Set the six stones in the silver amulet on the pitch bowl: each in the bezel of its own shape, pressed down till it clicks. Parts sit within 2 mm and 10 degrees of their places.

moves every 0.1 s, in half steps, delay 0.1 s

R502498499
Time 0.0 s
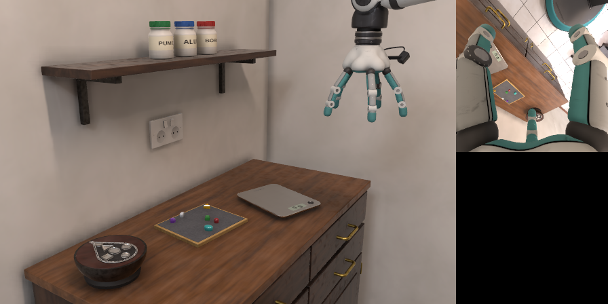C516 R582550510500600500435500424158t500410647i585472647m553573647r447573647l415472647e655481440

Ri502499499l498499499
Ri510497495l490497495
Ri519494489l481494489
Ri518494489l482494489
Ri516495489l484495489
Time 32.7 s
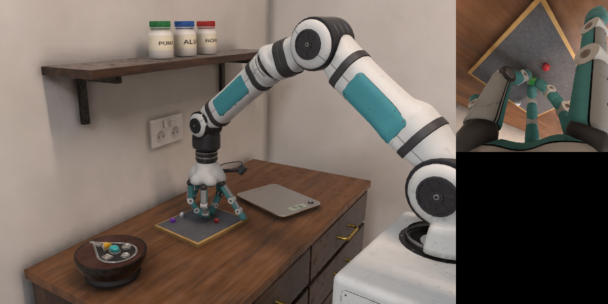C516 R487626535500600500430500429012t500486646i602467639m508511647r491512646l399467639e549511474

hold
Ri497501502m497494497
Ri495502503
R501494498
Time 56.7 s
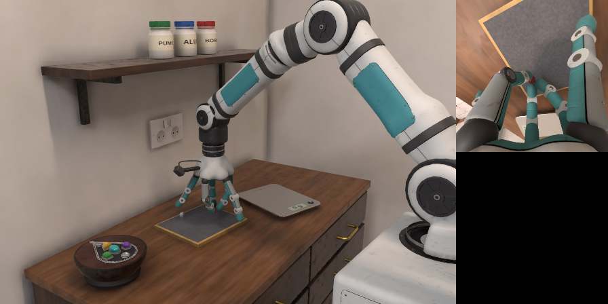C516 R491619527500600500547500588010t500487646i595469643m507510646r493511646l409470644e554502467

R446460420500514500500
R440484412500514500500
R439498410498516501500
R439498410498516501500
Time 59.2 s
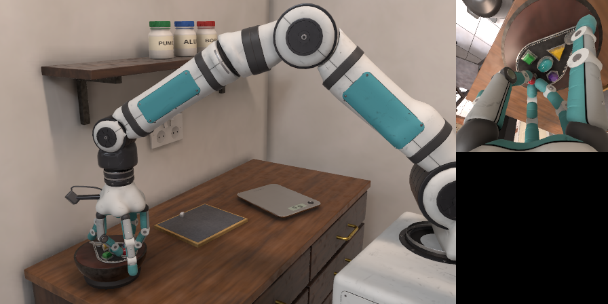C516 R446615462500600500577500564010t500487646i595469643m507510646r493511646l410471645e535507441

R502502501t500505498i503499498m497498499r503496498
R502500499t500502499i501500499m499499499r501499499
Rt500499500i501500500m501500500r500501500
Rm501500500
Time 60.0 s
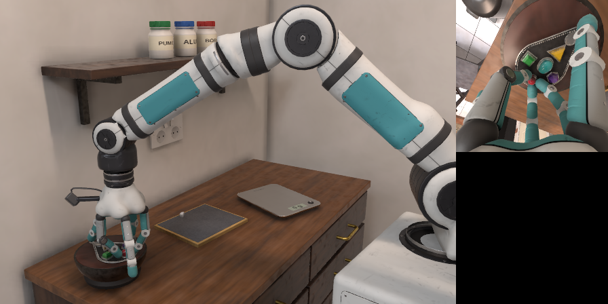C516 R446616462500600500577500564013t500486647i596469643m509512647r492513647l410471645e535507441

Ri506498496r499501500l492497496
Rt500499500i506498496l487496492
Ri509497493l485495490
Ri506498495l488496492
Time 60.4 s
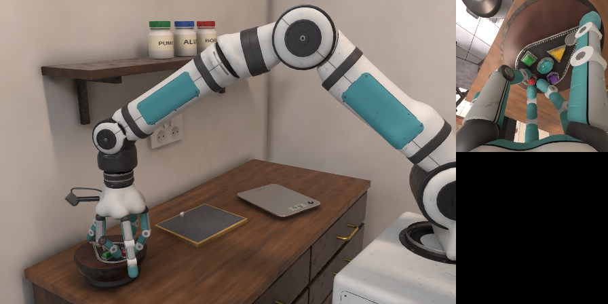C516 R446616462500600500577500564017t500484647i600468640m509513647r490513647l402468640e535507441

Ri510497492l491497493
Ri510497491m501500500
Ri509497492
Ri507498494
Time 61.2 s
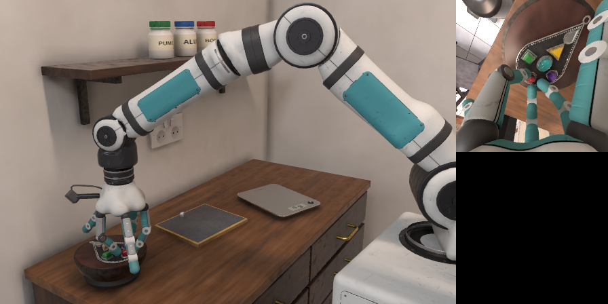C516 R446614462499600500577500564017t500484647i611464631m510513647r490513647l389464631e535506441

Rt500505500m497496500r503496500
Rt500504498m497497498r503497498
R504498499t500510494i499500500m494492494r506492494l501500500
R504498499t500501499i502499498m498498499r502498499l498499498
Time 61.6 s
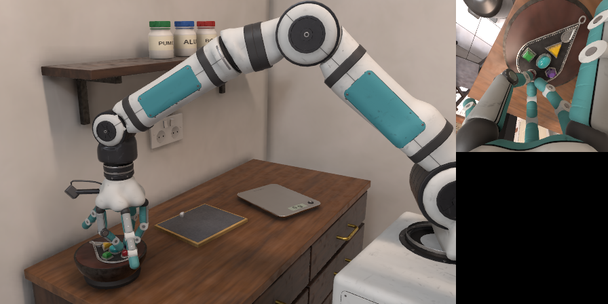C516 R446612463500600500577500564006t500490646i611464631m507509647r493509647l389464631e536506441

Rt500504498i501500499m496496497r504495497l499500499
R502500501t500499501i498501502m498500500r502500500l502501502
R502510501t500505498m495496497r505496497
R502520499t500500501i494502505m498500500r502500500l506502505
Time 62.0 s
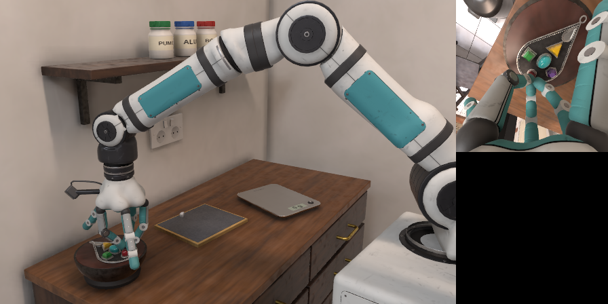C516 R446613463500600500577500564000t500493644i609465633m507506645r494506645l391465633e536506441

R502524499t500501499i497501502m497499498r503498498l503501502
R504526501t500496502i507498494m499502501r501502501l494498494
R504526501499500498500t500495503l491497492
Rt500498501m498501500r502501500l491497492
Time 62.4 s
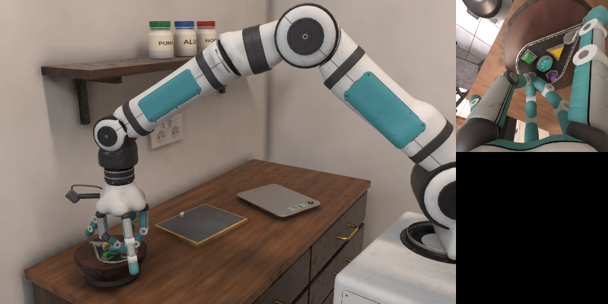C516 R446615462499600500577501564000t500494644i604466637m507506645r493506645l396467637e535507441

Rt500501500i502499498m496498498r503498499l496499496
Ri498500501l501500500
R504518501r503498499l499500500
R505500503t500498501i501500499m498500499r502500500l496499497
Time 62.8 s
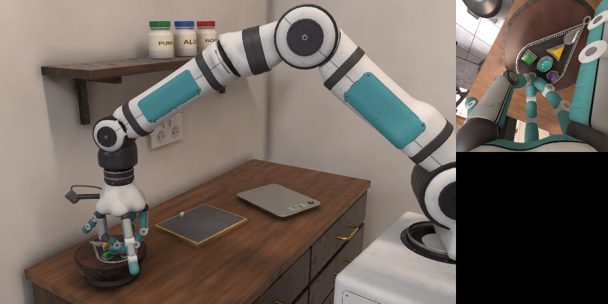C516 R446615462499600500577501564001t500494644i609465633m507507646r493507645l393465634e535507441

R506480506499502498500t500493502m501503500r499504501l496499497
R511472524500510500500t500491502m502506500r497506501l496498496
R520474544501518502500t500492502m502505501r497506501
R528486571500528500500l497499497
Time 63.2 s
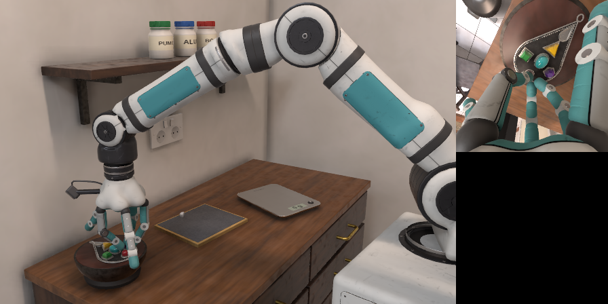C516 R446613464500600500578500563006t500490645i607465635m508509646r493508646l389464631e536506442

R531494589500536500500i504499497
R534498598500540500500
R535498600500540500500i504498497
R533498601502540499500i503498497
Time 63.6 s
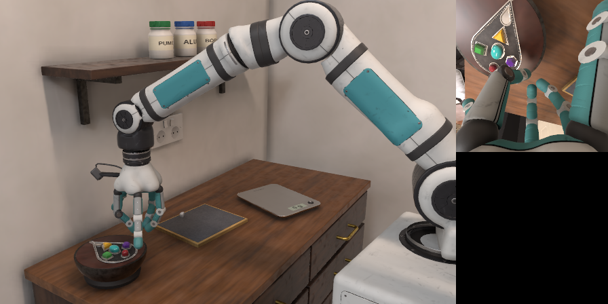C516 R453611483500600499592500540016t500484647i609465633m509513647r490513647l389464631e539505449

R531498601502540499500
R531498601500540500500
R531498601500540500500i501500499
R529500602502538499500
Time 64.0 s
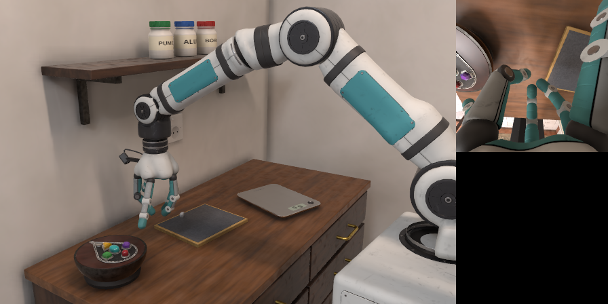C516 R459611505500600499599500510016t500484647i612463630m509513647r490513647l388464630e541508459

R528506600502538499500
R527522596502536499500i502500498
R524538591502534501500
R518556574501528502500
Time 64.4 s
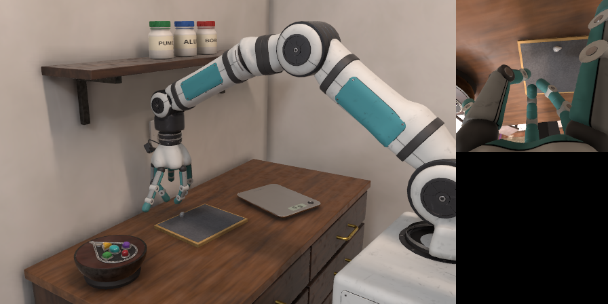C516 R465613527500600500598499481016t500484647i611464631m509513647r490513647l388464630e541514469

R514564554500520500500i503499497
R511554530502512499500
R505534511
R502512499i502499498
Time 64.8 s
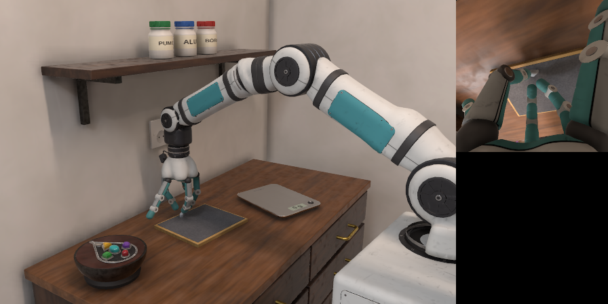C516 R468626540501600499594499465016t500484647i611464631m509513647r490513647l388464630e539524477

R502502499
R502498499
hold
R502498499500504500500
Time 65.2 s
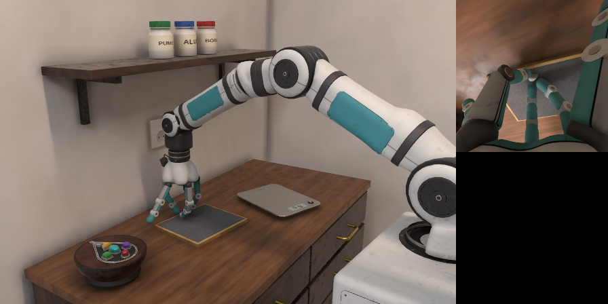C516 R468628540500600500594500465016t500484647i613463629m509513647r490513647l388464630e539525478

R502502499500520500500
R502506499501534502500
R502508499501526502500
R504506499t500502500m499498500r501498500l499499499
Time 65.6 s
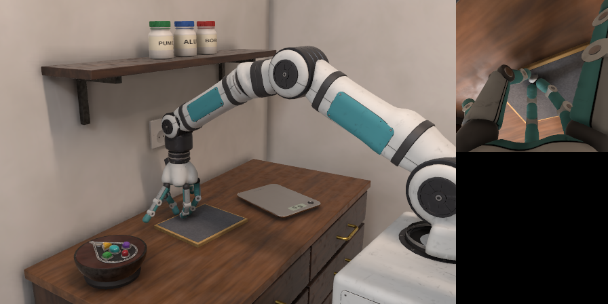C516 R468629540500600500587500450016t500484647i613463629m509513647r490513647l388464630e539525478

Rt500506500m497496500r503496500
Rm497496500
Rt500506500m497495500r504496500l499500499
Rt500501499m499499499r501498499
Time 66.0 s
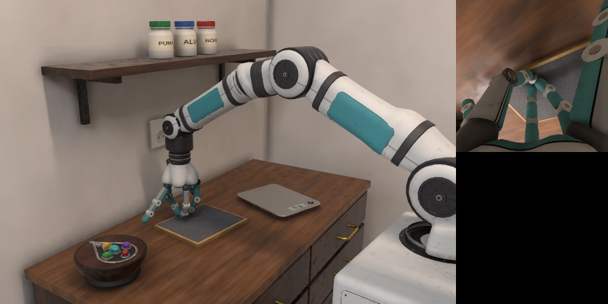C516 R468629540500600500586500448009t500488647i613463629m507510647r492510647l388463630e539525478

Rt500504497i499500501m497497497r503497497l500501500
Rt500508495i496501504m496494495r504495495l503501503
Ri492503507l506502505
Rt500507496m496495497r504495497l507502506
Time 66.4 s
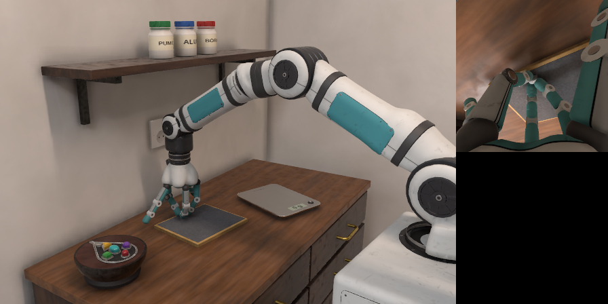C516 R468629540500600500586500448007t500489647i611464631m507509646r493510646l391465633e538525478

R502494499i494502505l507502505
R502488499i494502505l506502505
R502476499i494502505
R504468499t500506497l505502503
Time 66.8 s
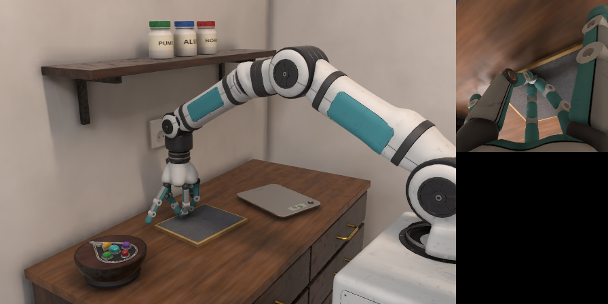C516 R468628540500600500586500449007t500489646i603467638m507509647r493510647l399467639e539525478

R504476501l502501502
Rl502501501
Rl503501501
hold
R501494496l504501502
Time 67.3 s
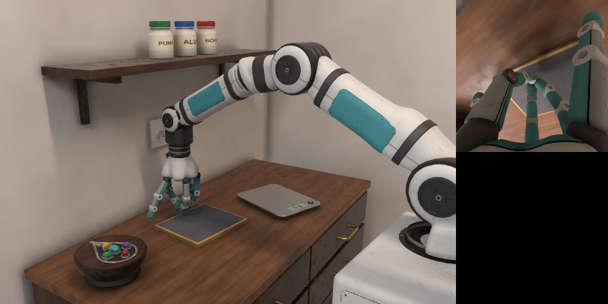C516 R469624540500600500586500449007t500489647i600468640m507509647r493510647l402469641e539523477

R502472480500494500500l505501503
R503450461500484500500
R500436439500472500500
R496438420498464501500
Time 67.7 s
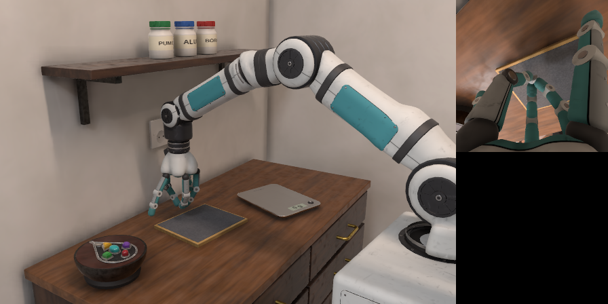C516 R468619536500600500589500453007t500489647i600468640m507509647r493510647l409470644e541518474

R488458405498456501500
R482482399499450498500
R473494397499446498500
R463496400498446501500
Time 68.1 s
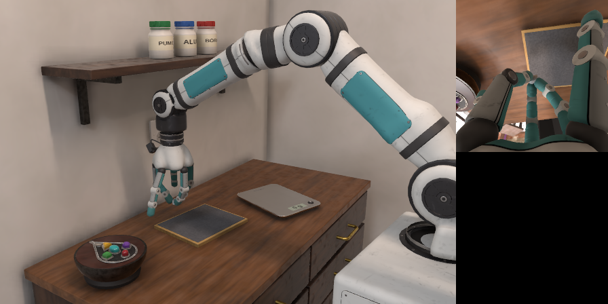C516 R466610516500600500599500484007t500489647i600468640m507509647r493510647l410470645e543508463

R454498405498444501500
R445498410500444500500
R435498417500444500500
R429498423498444501500
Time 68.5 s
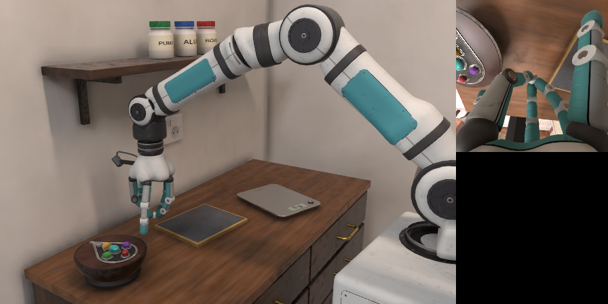C516 R455610495500600500596500527007t500489647i600468640m507509647r493510647l410470645e539507454

R421498432498446501500
R417498440498450501500
R427498451499458502500
R441500466501468502500
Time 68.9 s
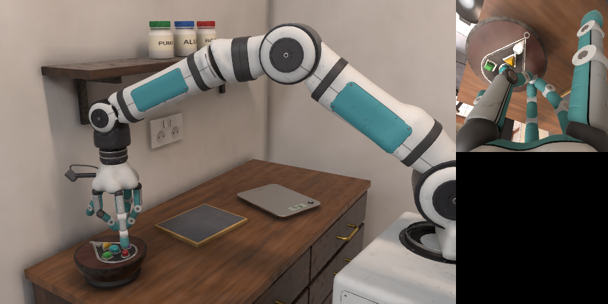C516 R440610481501600500580499560007t500489647i600468640m507509647r493510647l410470645e529516449

R468504483501482502500
R490514495
R501516502498498501500
R502516501
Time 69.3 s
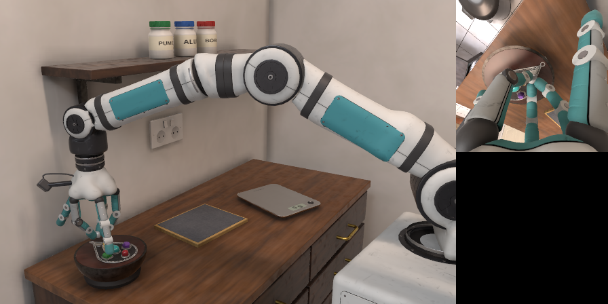C516 R428611475500600500566500575007t500489647i600468640m507509647r493510647l410470645e523523447

R502510501
Rm495496496l499500499
hold
R504498499
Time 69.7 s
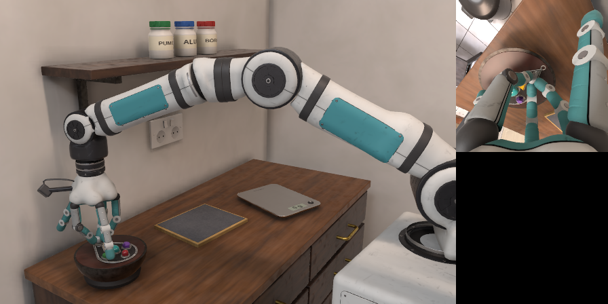C516 R428615475500600500566500575007t500489647i600468640m507509647r493510647l410470645e523524448

Rm495496497l502501500
hold
R502500501
R504502501501498502500
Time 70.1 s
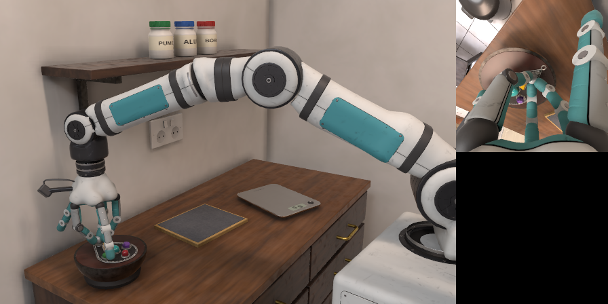C516 R428615474500600500566500575007t500489647i600468640m507509646r493510647l411471645e523524448

R504502501
R502502499
R502502499
R502502499t500505498m497497498r503497498
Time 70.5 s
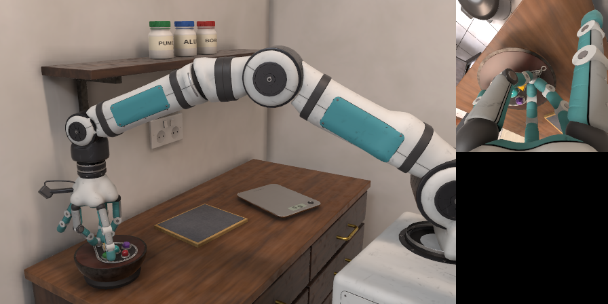C516 R428616475500600500565500576007t500489647i600468640m507509646r493510647l412471645e523524448

Rt500502499m499499499r501499499
Rt500499500m501500500r500500499
Rr500500499
Rt500499500m501500500
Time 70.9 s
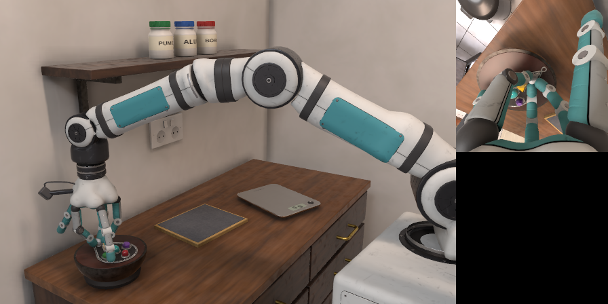C516 R428616475500600500565500576009t500489647i600468640m507510647r492511647l412471645e523524448

Rt500498500m501501500r499501500
Rt500497499i502499498m501502499r498502500l496499498
hold
Rt500498500i503499498m501501500r499501500l495498498
R504498501i507498495l490497495
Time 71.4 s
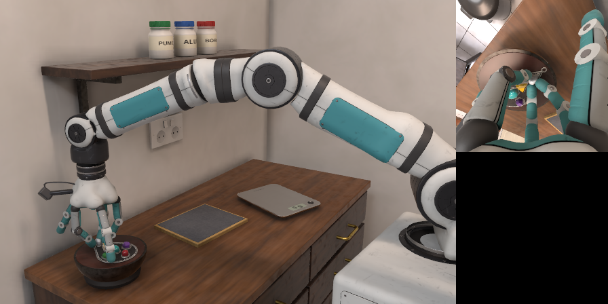C516 R428616474500600500565500576013t500486646i600468640m508511646r491512646l410471644e523524448

Ri508497493r501500500l485495491
Ri506498495l485495490
Rl489496492
R502496499i504499497l493498494
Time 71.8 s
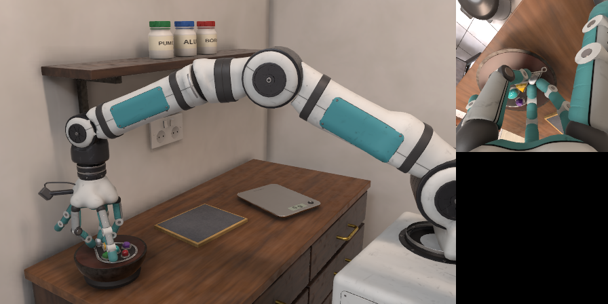C516 R428616475500600500565500576015t500484646i607465635m509512647r491513646l395466635e523524448

R502486499i504499496
R502478501t500502500i504499496m499499500r501499500l498499498
R505478503t500505500m497496500r502496500
R505484503
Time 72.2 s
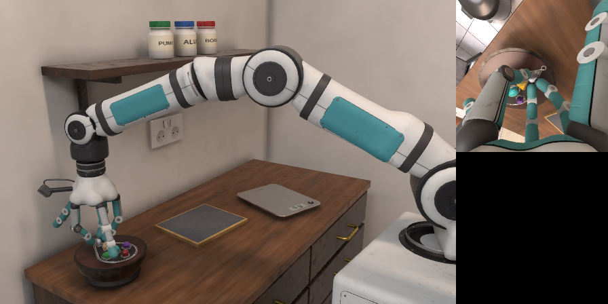C516 R428615474500600500565500576015t500484647i609465633m509512647r491513646l390464631e523523448

Rt500504500r503496500
Rt500506497i503499497m496495497r504496497l501500500
Rt500501500m499499500r501499500l500500499
R502500499t500502498m497498498r502498498l500501500
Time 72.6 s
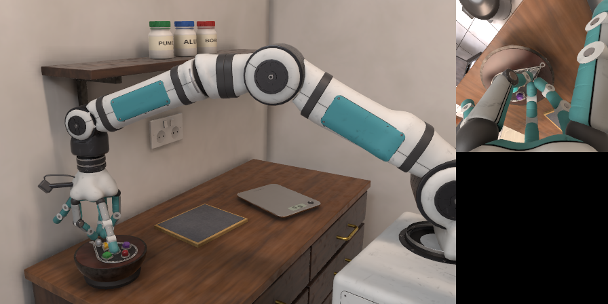C516 R429612475500600500565500576004t500491646i609465633m507508647r493508646l388463630e524523448

R502510499t500507496i501500499m494494496r505494496l503501503
R504520499t500499500i504499497m498500499r501500499l499500500
R504524501t500502499i502499498m496497498r504498498l502500502
R504522501t500501500i499500500m497499499r503499499l505502504
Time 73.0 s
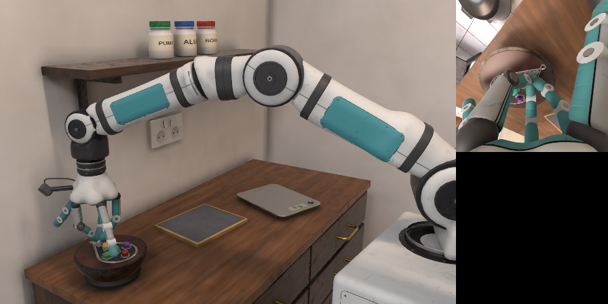C516 R428614475500600500565500576000t500494644i609465633m506506646r493506645l389464631e523523448

R504522501i497501503m497498499l504501504
Ri495502504l504501504
Ri495502504l504501503
Ri497501502l501500501
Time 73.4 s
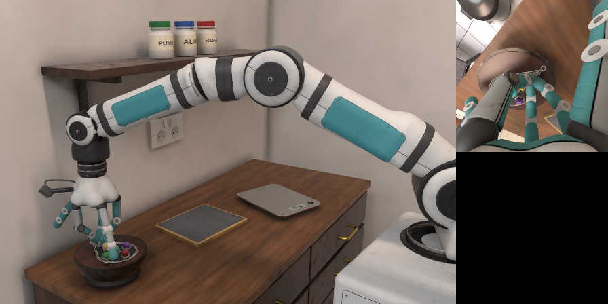C516 R428615475499600500565501576000t500495643i608465634m506506646r493507646l392465634e523524448

R504518501i497501502
R504502501
R506482498m498498499r503499499l499500499
R507468489i501500500m499499499r501499499l501501501
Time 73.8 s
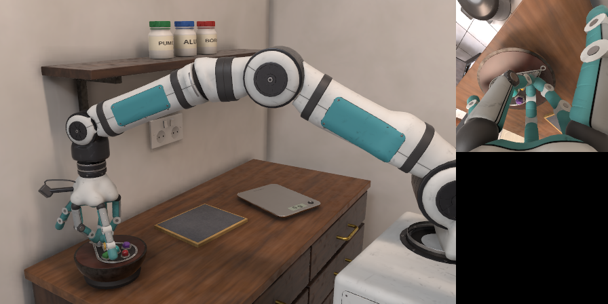C516 R428615475499600500565501576000t500494644i603467637m506506646r493507646l394465635e523524448

R514460479t500498500i504499497m501502500r499502500l499500500
R521466464t500492501i506498495m503506500r497506500l496499497
R525472451t500488502i506498494m505508501r496509501l495498495
R527468444t500486502i506498495m506510501r494510501
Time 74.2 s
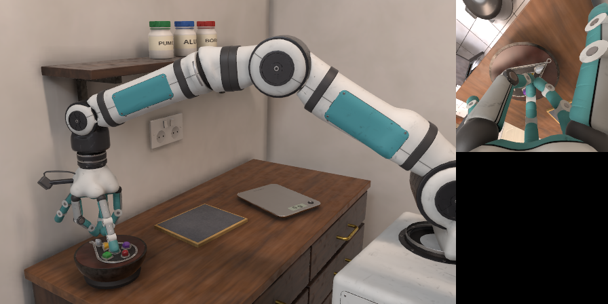C516 R431609470499600500565501576005t500491644i606466635m507508646r492508646l393465635e526518445

R529460443t500487501m507510501r493510501l496499496
R527454444t500489500i502499498m506510500r494509500l497499497
R527452450t500493500r496506500
R520462463
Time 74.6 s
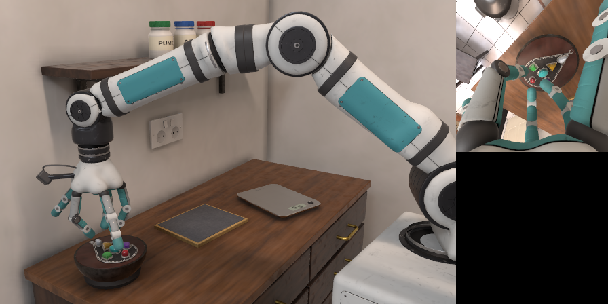C516 R436601458499600500565500576034t500475646i612464630m515519647r485520646l389464630e533508439

R514476477
R507490489
hold
Ri501500500
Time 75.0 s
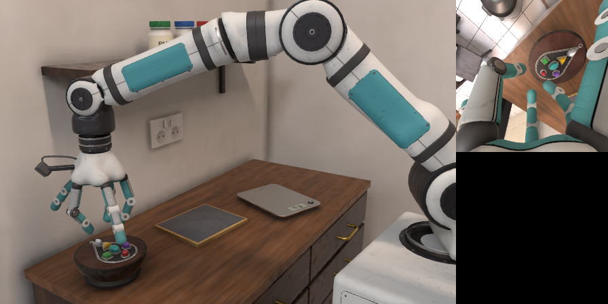C516 R439595452499600500565500576041t500471646i612464629m517523647r483523646l388464629e536504436

hold
hold
hold
hold
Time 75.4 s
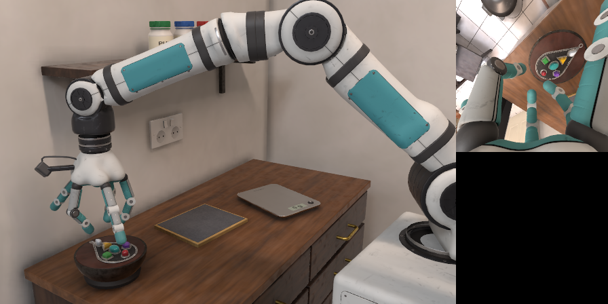C516 R439595452500600500565500576041t500471646i613464629m517523647r483523646l388464629e536505436

hold
hold
hold
hold
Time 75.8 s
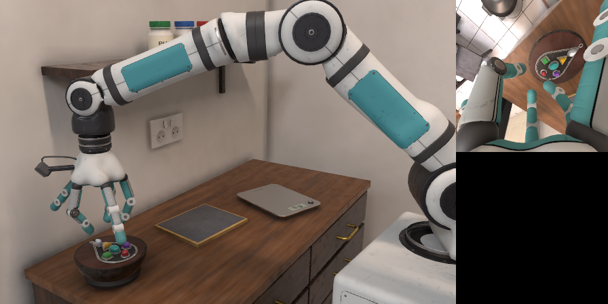C516 R439595452500600500565500576041t500471646i613464629m517523647r483523646l388464629e536505436

done
